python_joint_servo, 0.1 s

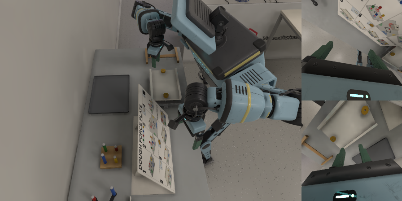R joints 135 39 -77 125 -66 101 134, 360 -141 220, 0 0 -100, 70 72 0, 42. L joints 10 131 33 104 130 -89 32, 435 348 288, 0 0 -100, 0 -100 0, 110. Torso joints 389. Base. Camera 719 696 1006, -23 -59 -77, -93 37 -1
right.servo_j([2.355, 0.681, -1.345, 2.175, -1.144, 1.769, 2.333])
right.gripper.move(0.042)
left.servo_j([0.181, 2.288, 0.580, 1.813, 2.266, -1.552, 0.559])
left.gripper.move(0.110)
torso.move(0.389)
base.move(0.000, 0.000, 0.000)

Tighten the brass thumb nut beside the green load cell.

right.servo_j([2.394, 0.748, -1.345, 2.165, -1.106, 1.801, 2.270])
left.servo_j([0.182, 2.288, 0.580, 1.812, 2.265, -1.554, 0.559])
